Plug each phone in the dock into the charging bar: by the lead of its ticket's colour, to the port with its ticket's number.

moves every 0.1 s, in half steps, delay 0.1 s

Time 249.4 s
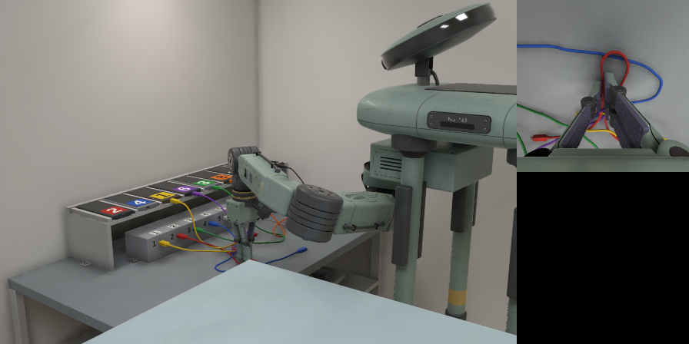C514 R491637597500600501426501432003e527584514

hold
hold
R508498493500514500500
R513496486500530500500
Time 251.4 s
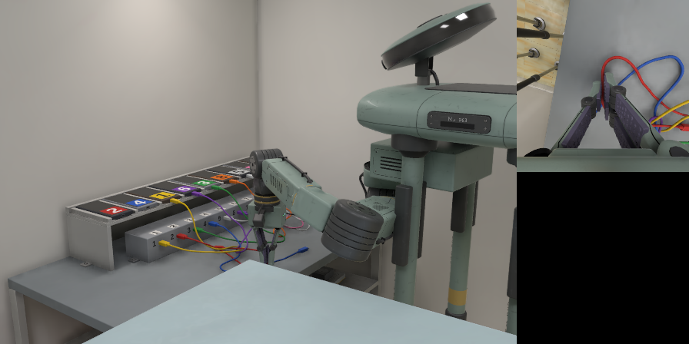C514 R506637582500600500407500536003e545590502

R508500491500520500500
hold
hold
R493500505500484500500
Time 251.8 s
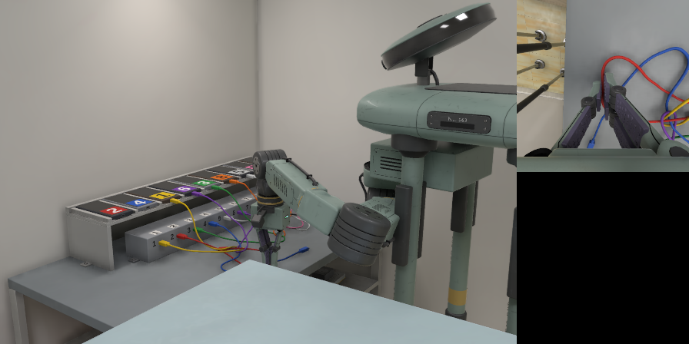C514 R507637581500600500410500544003e546591501

R490500508500472500515
R492500507500480500500
hold
hold
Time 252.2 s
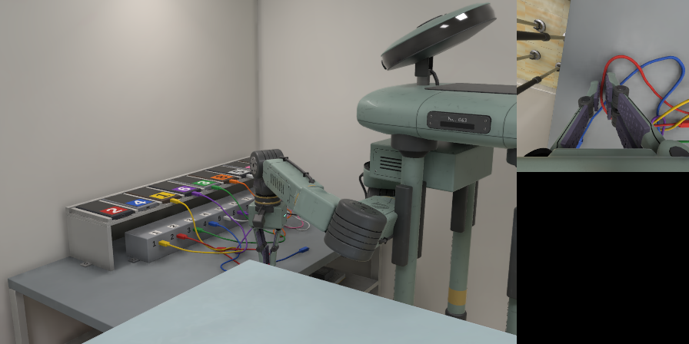C514 R505637583500600500405500531012e545589502

hold
hold
R500498500500498500500
R495486503500492500500
R492474507500482500500
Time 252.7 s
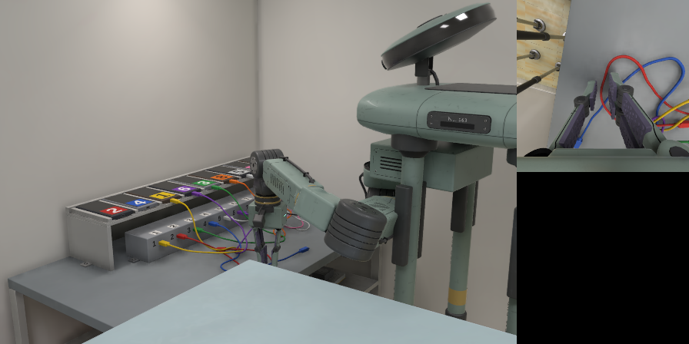C514 R505637583500600500405500531018e545589502

R492474510500472500500
R491480512500466500500e493464513
R491488514500466500500e493464513
R490492516500466500500
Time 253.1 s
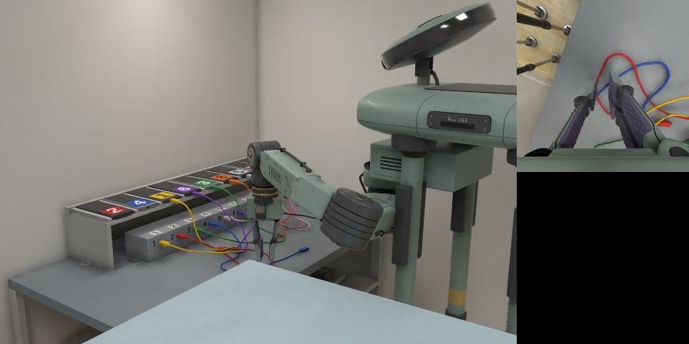C514 R503631585500600500400500509018e543581505

R492496519500464500500
R491498521500464500500
R490498520500464500500
R490498520500464500500e490472516
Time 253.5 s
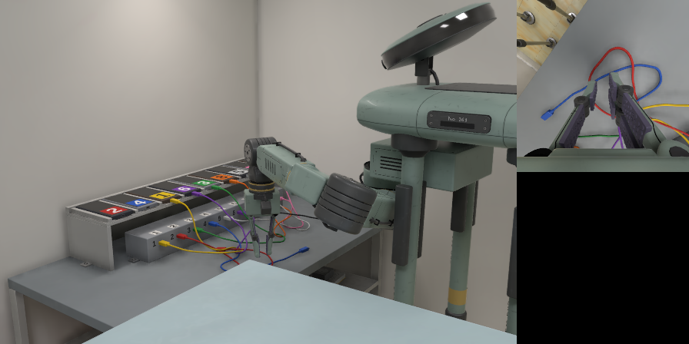C514 R502630589500600500401500485018e540577507

R491498521502464500500
R491498521500464500500e481494512
R490498520500464500500e471510512
R490500520500464500500
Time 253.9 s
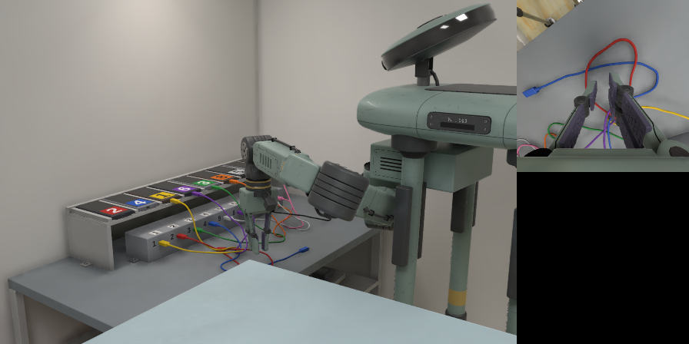C514 R499630594500600500410500455018e535574512

R492498519500464500500
R491498521500466500500e481496512
R490498520500464500500e473512513
R490500518500466500500e477508513
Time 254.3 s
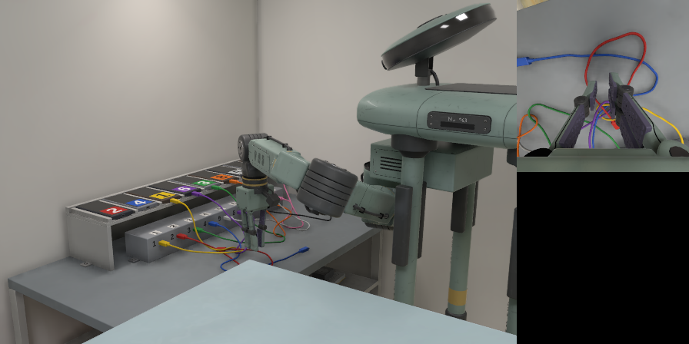C514 R498629598500600500424500435018e532572514

R496500511500480500500
hold
hold
hold
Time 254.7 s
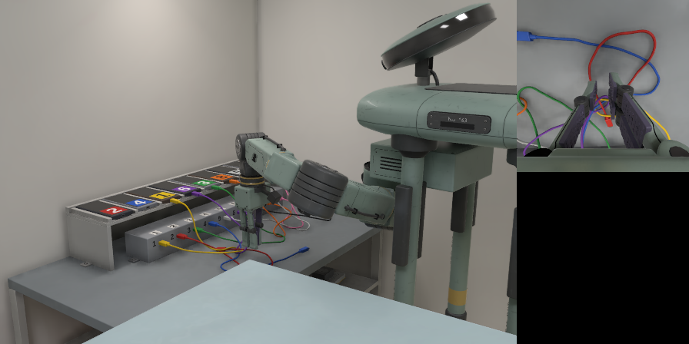C514 R496629600501600500435500424018e529573516

hold
R510504512500488500500
R520510521500478500500e486506507
R520520521500474500500e478524508
R512530513500476500500e483524503
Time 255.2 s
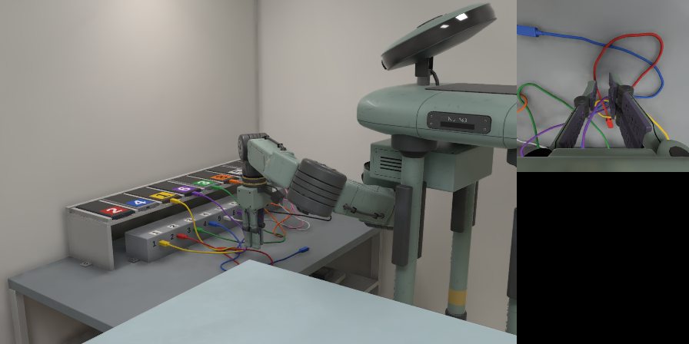C514 R499631603500600500443500418018e526575517

R505532505500486500500e491514502
R502524502e498508498
R502512500
R500504500
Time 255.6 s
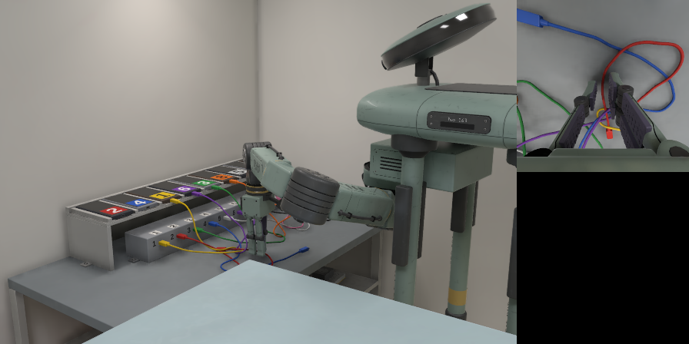C514 R500637604500600500451500413018e525577518

hold
R500500500500500500482
hold
R500500500
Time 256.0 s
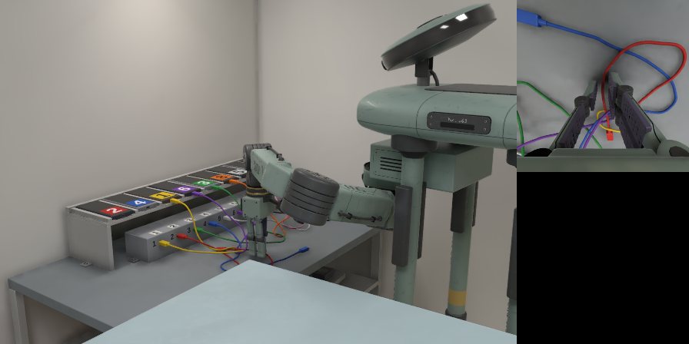C514 R500637604500600500451500413014e525577517

hold
hold
hold
hold
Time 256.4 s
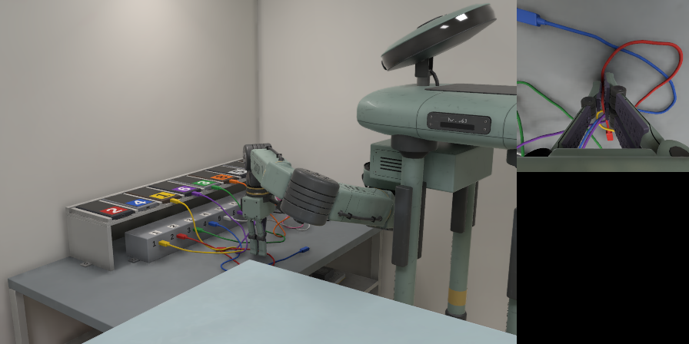C514 R500637604500600500451500413002e525577517

hold
R510500490500504500500
R523498480500508500500
R528498475502510500500
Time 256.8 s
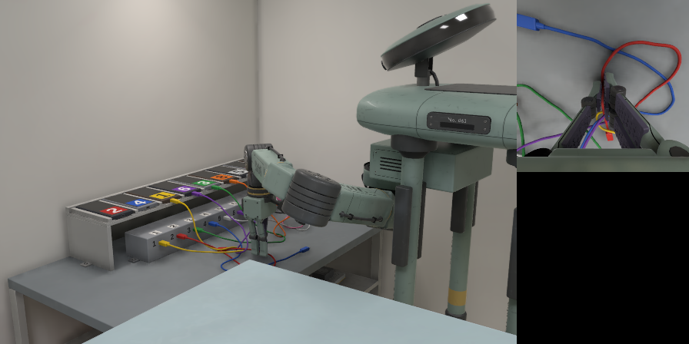C514 R502637602500600500448500415002e527578515

R528498475500510500500
R528498475500510500500
R527498477500508500500
R527498477500508498500e531504478
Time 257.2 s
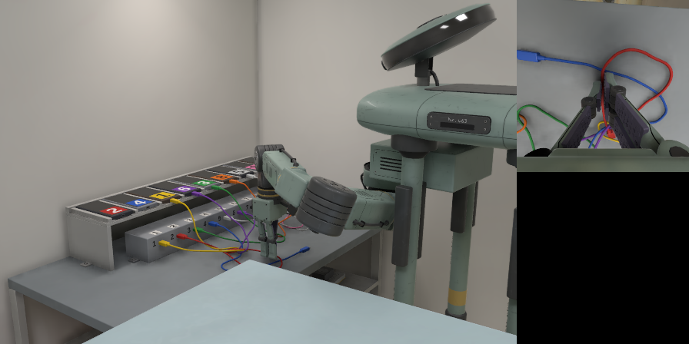C514 R508637597499600501442500418002e534581510

R525500477498508498500
R516500485498506500500
hold
hold
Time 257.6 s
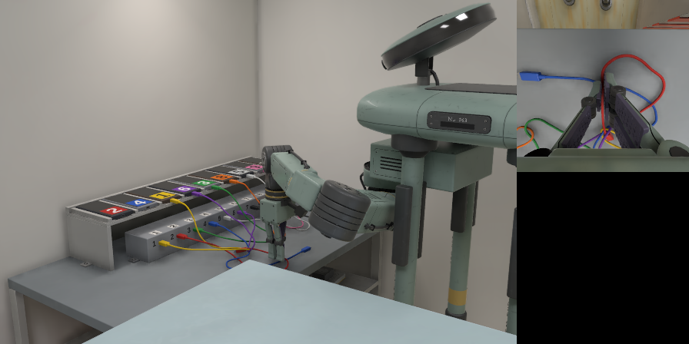C514 R512636594500600500439500421002e538581507

hold
hold
R495486505505500505500
R492472510512500513500
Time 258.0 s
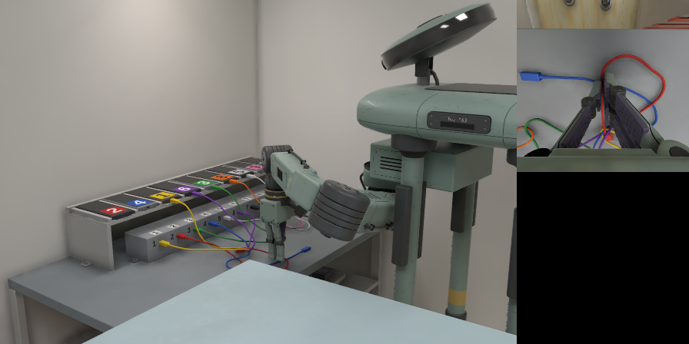C514 R512636594499600500439500421002e538581507

R494464511513500515500
R499464506511500515500
R506472499
R511480496502500502500
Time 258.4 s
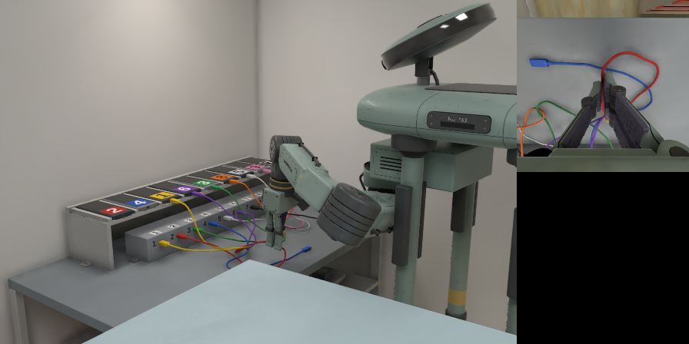C514 R511628595489599509439500421002e543582504

hold
R502498498
hold
hold
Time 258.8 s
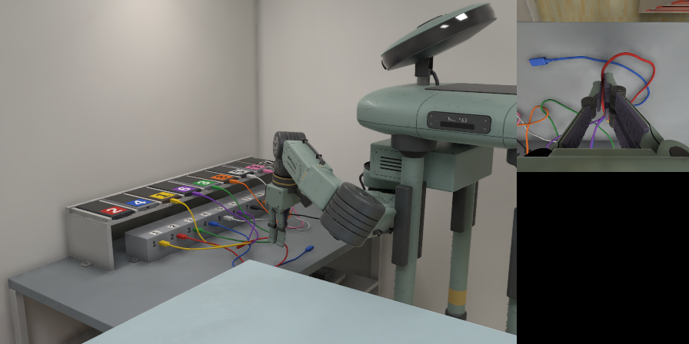C514 R512627595489599509439500421002e544582504

hold
hold
hold
hold
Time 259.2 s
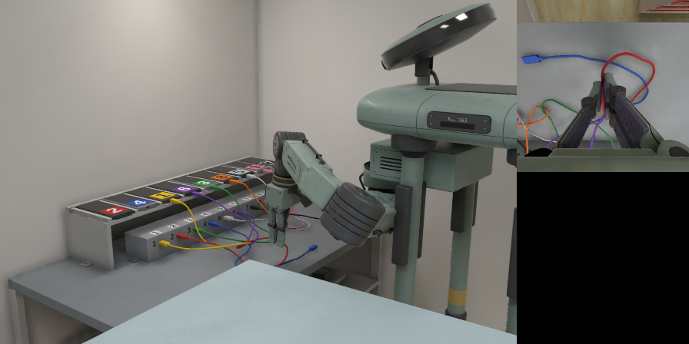C514 R512627595489599509439500421002e543582504

hold
hold
hold
hold
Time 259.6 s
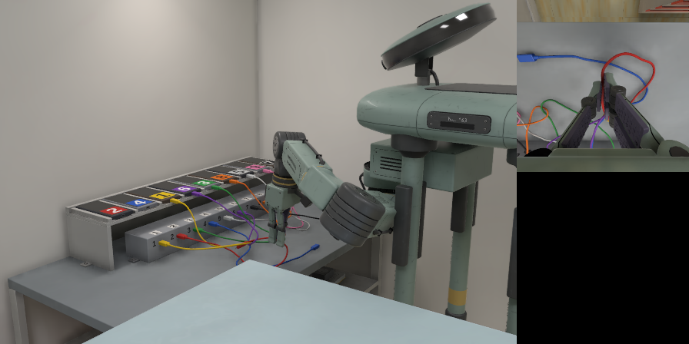C514 R512627595489599509439500421002e543582504

hold
hold
hold
hold
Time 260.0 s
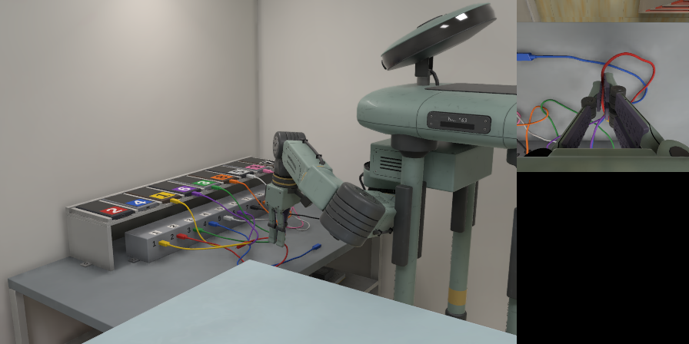C514 R512627595489599509439500421002e543582504

hold
R503498497
R506494493
R506494491498500498500
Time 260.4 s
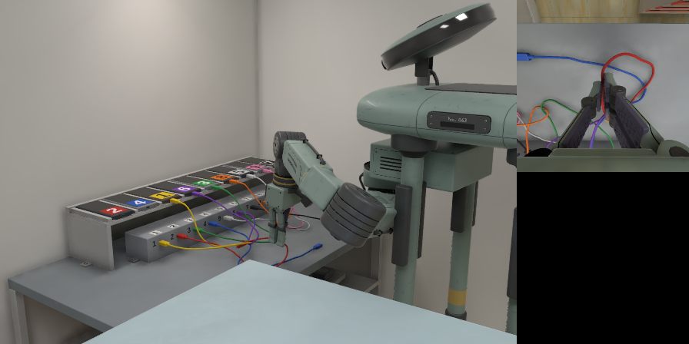C514 R512626595489599509439500421002e544582504

R506494493
R506494493498500498500e511490498
R508494491e513492497
R508494491498500498500
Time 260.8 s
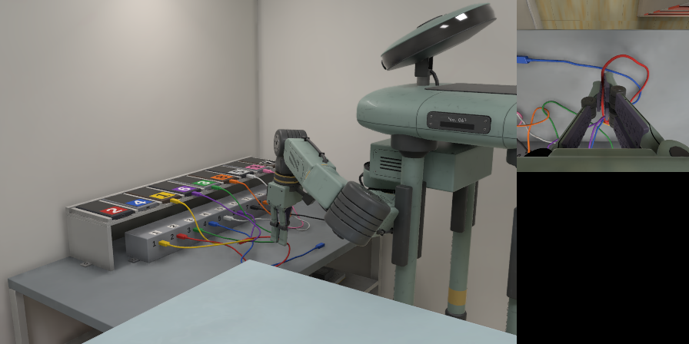C514 R514625593490599508439500421002e546582503

R506494491
R506494491498500498500
R506494491498500498500
R506494491498500498500
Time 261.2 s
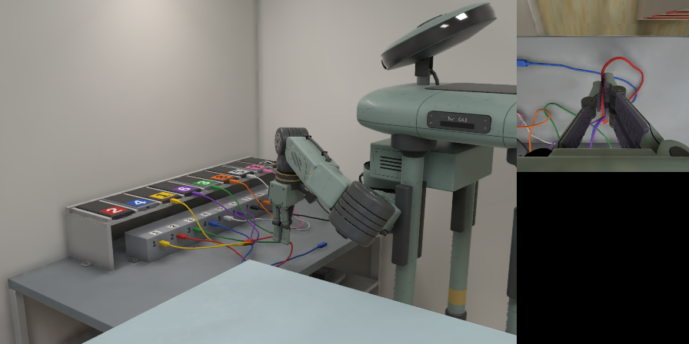C514 R515624591492599507439500421002e548581502

R506496491498500498500
R505496495
R502498498
R500500498498500500500
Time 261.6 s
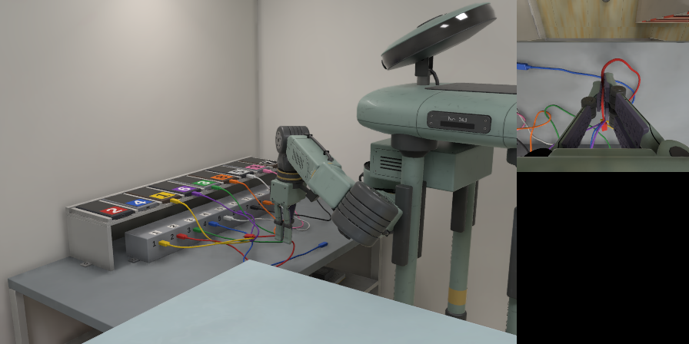C514 R516623590493600506439500421002e549581502

hold
R500500500
hold
R504502499495502495500
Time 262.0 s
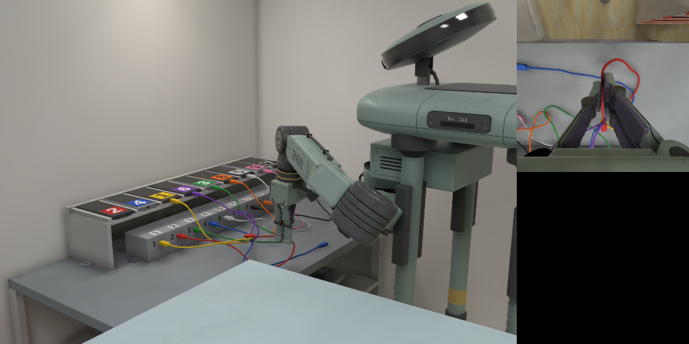C514 R516623589493600505438500421002e548581502

R511506498487506485500
R515506495484506478500
R519504490486504481500
R520502484488500487500
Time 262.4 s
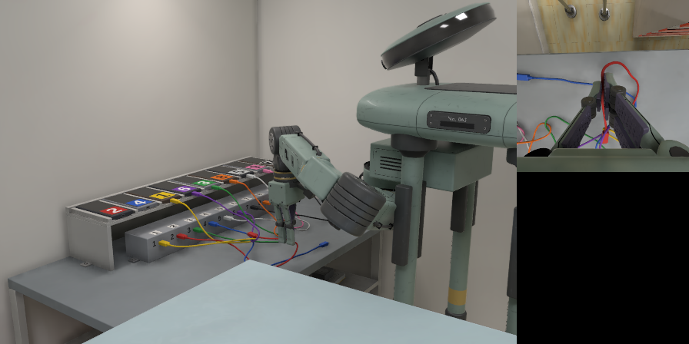C514 R519624589504600497436500423002e544578505

R520502482493500492500
R517502485495500495500e513496495
Re509494498
hold
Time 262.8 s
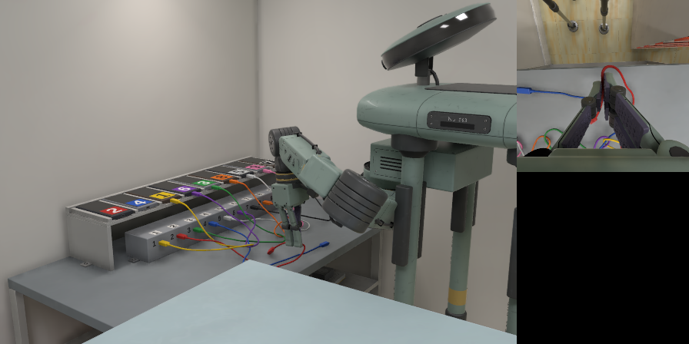C514 R523624585510599491436500423002e545576505

hold
hold
R489494504507514506500
R478490510514526511500e500528490
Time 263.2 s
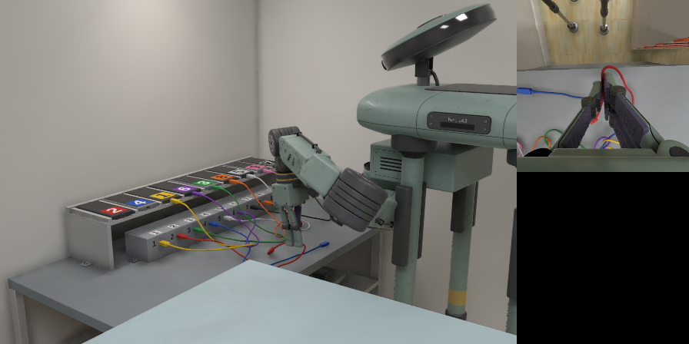C514 R522624585509599492435500424002e545576506

R469492512514532513500e501516496
R465498513510534510500e500504498
R468510514505534505500e487508501
R477522511502534502500e476520505
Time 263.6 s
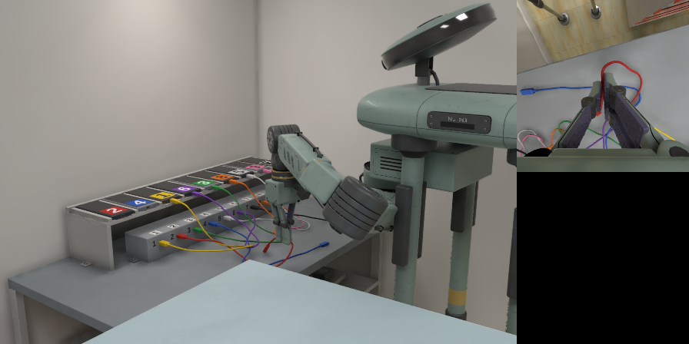C514 R515624589501600500416500445002e543580505

R487538503500530502500e482534498
R497550493500520500500e498540489
R504554491500510500500e507536487
R506548491500504500518e511528488
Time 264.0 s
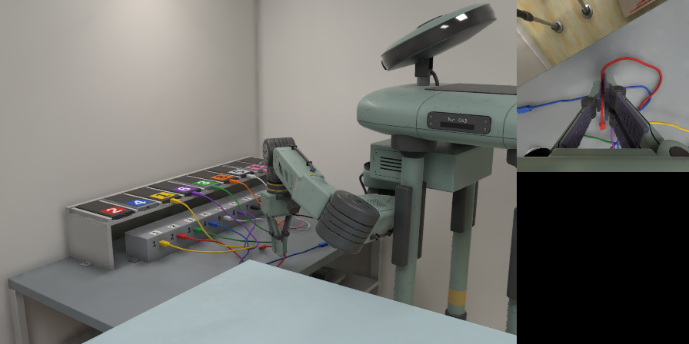C514 R513632588501600500409500459002e541586504

R503526495
hold
R500500500
hold
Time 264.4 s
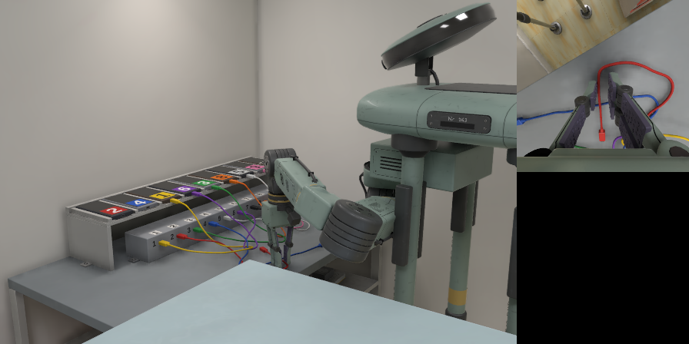C514 R514637587500600500408500460021e543590503

hold
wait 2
R496478511500504500503
R492458529500508500500
R485464558500518500500
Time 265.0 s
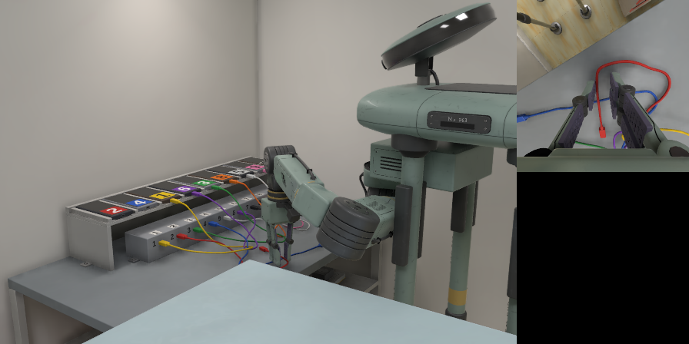C514 R513634589500600500408500462023e541589504

R483484580500524500500
R485494579500524500500e423474561
R488496565502520500500
R494496538502512500500
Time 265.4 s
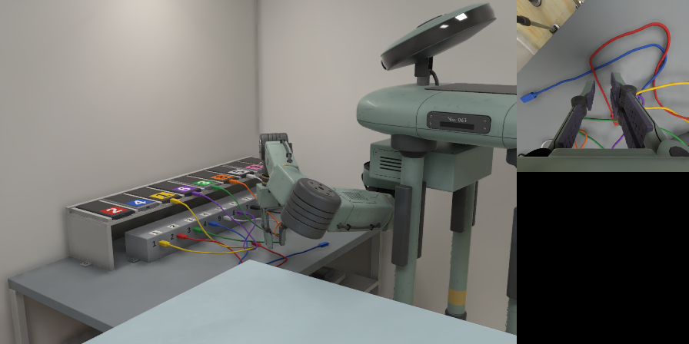C514 R510630606500600500402500479024e523582518

hold
hold
hold
hold
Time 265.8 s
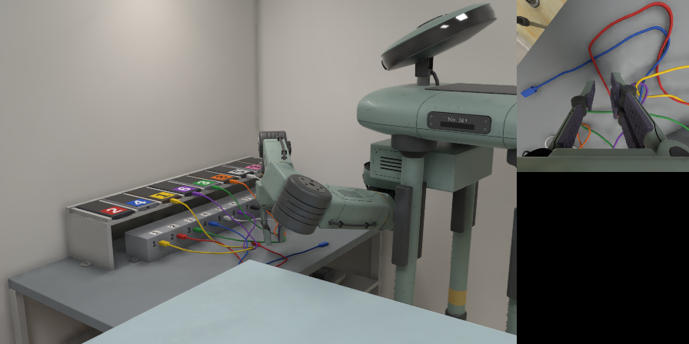C514 R510630608500600500402500481024e521582519

hold
R492500510500484500500
R485500521500468500500
R482500527500462500500
R482500525500462502500e489470524
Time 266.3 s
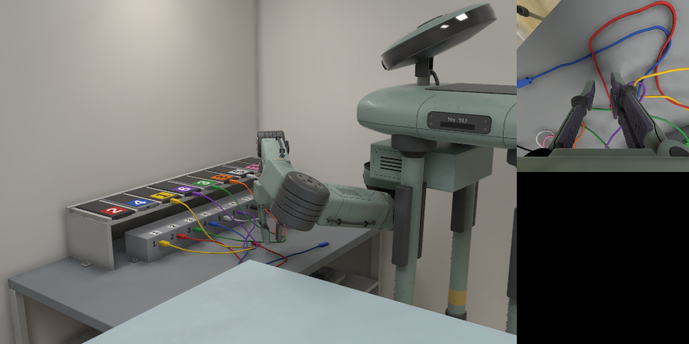C514 R508630610501600500405501469024e520580521

R484500525500462502500e491468525
R485500523500466500500e491474523
R491500514500480500500
R497500505
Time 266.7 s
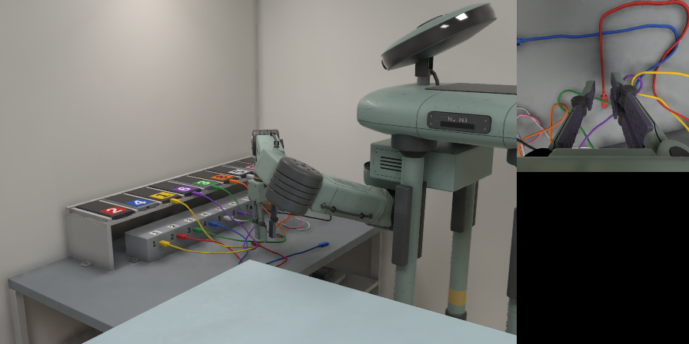C514 R504630616500600500417500444024e517573526

hold
R500500500502500500500
hold
R500502502500500500495
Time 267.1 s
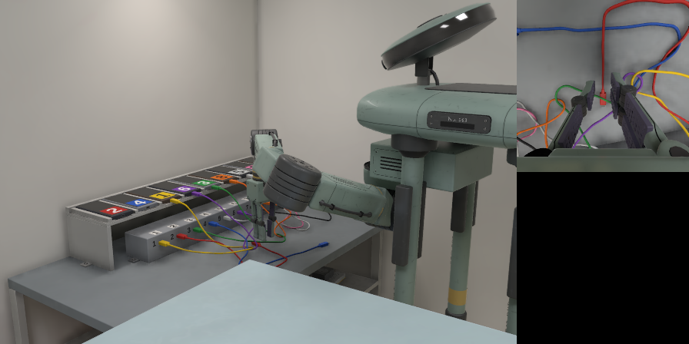C514 R504630616500600500419500442024e517573527

R492512510
R484524519
R486534517500498500500
R492536510
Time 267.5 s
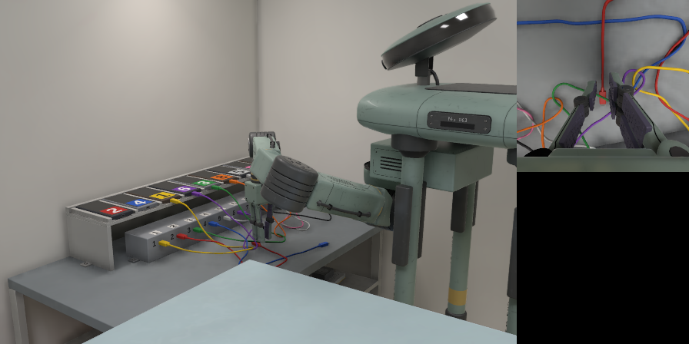C514 R502633618500600500419500442019e515574529

R491524514
R485510521
R489502514500498500500
R497500505
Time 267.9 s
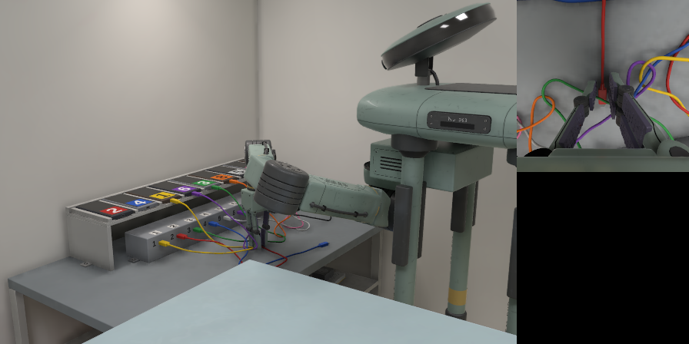C514 R500638622500600500419500441019e511576532

hold
R500500500500500500491
R500500500500500500491
R500500500500500500491
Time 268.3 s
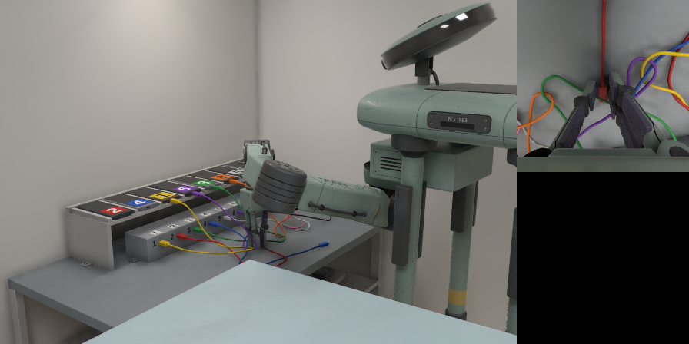C514 R499638623500600500420500440017e511576533

R500500500500502500493
R500500500500500500494
R500500500500500500494
R500500500500500500494e504492499
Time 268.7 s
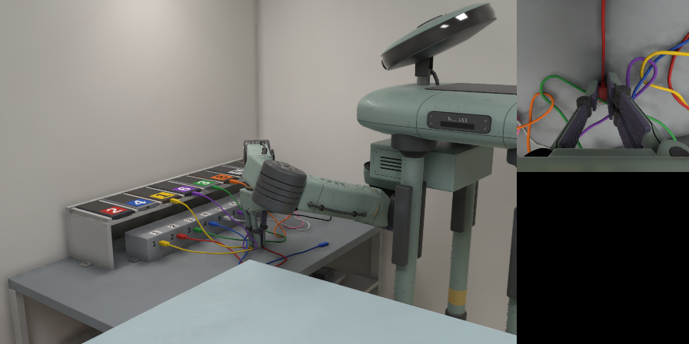C514 R499638623500600500420500440012e511576533

hold
hold
hold
R515488477
